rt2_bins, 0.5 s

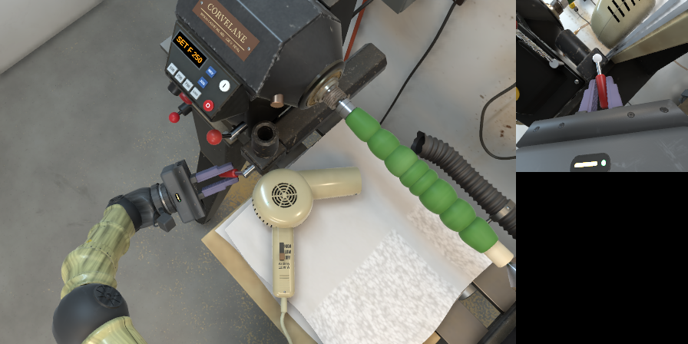R 599 125 900, 38 -91 15, -75 -40 -54, 17. Camera 338 53 1782, 29 2 -96, 5 -100 -1

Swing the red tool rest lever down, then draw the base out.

0 111 145 128 128 128 128 255
